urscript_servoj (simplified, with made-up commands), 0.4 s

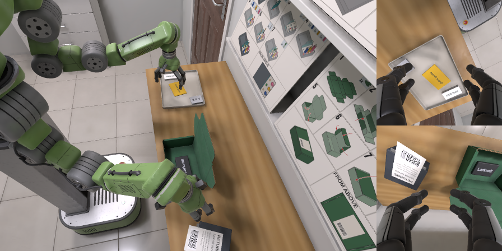R joints 34 -10 70 71 78 -148 -64, 503 -400 192, 40 7 -91, -17 98 0, 44, tips 18 -30 147, 18 30 147, -18 30 147, -18 -31 147. L joints 1 -17 94 33 56 -143 23, 502 206 120, 0 -1 -100, -85 53 0, 108, tips 18 62 147, 18 -62 147, -18 -61 147, -18 62 147. Torso joints 639. Base. Camera 400 -594 862, 15 57 -81, 98 -20 4
right: servoj([0.5983, -0.1668, 1.2248, 1.2369, 1.3644, -2.5873, -1.1231])
right: rq_move(167)
right: set_thumb([0.018, -0.030, 0.147])
right: set_index([0.018, 0.030, 0.147])
right: set_middle([-0.018, 0.030, 0.147])
right: set_ring([-0.018, -0.031, 0.147])
left: servoj([0.0256, -0.3005, 1.6418, 0.5804, 0.9845, -2.4885, 0.3928])
left: rq_move(37)
left: set_thumb([0.018, 0.062, 0.147])
left: set_index([0.018, -0.062, 0.147])
left: set_middle([-0.018, -0.061, 0.147])
left: set_ring([-0.018, 0.062, 0.147])
set_torso([0.639])
set_base([0.000, 0.000, 0.0000])

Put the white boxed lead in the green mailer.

right: set_ring([-0.018, -0.030, 0.147])
left: servoj([0.2617, -0.1227, 1.4802, 0.4982, 0.8778, -2.3522, 0.4479])
left: set_thumb([0.018, 0.061, 0.147])
left: set_index([0.018, -0.061, 0.147])
set_base([0.000, 0.000, 0.0002])
